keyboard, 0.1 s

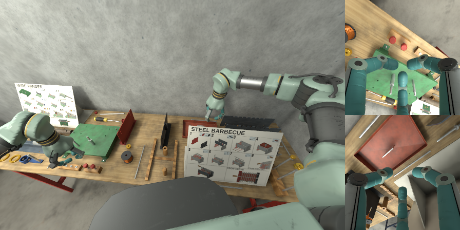R 223 504 472, 0 100 0, 27 0 -96, 40, tips 0 -28 147, 25 14 147, -24 14 147. L -452 535 242, 0 100 0, -54 0 -84, 17, tips 0 17 133, 14 -9 133, -15 -8 133. Base. Camera 1522, 0 72 69, 100 0 0

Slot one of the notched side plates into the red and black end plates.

R> d24 f3 q3
